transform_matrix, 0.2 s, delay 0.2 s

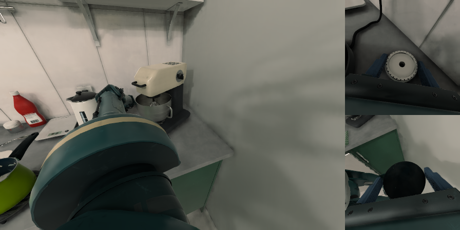R 319 -239 168, 29 73 -61, 93 -37 0, 100. L 44 932 15, -46 67 -58, 83 56 -1, 72. Base. Head 62 33. Camera 71 79 460, 39 74 -54, 88 -47 0
right matrix: 0.229 0.930 0.289 0.319 0.570 -0.369 0.734 -0.239 0.789 -0.003 -0.614 0.168; gripper: 0.100
left matrix: -0.318 0.828 -0.462 0.044 0.483 0.561 0.672 0.932 0.816 -0.009 -0.578 0.015; gripper: 0.072
base: 0.000 0.000 0.000
head: 1.083 0.576

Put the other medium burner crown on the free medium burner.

right matrix: 0.228 0.930 0.289 0.319 0.569 -0.369 0.735 -0.239 0.790 -0.003 -0.613 0.169; gripper: 0.090
left matrix: -0.318 0.828 -0.463 0.044 0.484 0.561 0.672 0.932 0.816 -0.010 -0.578 0.031; gripper: 0.062
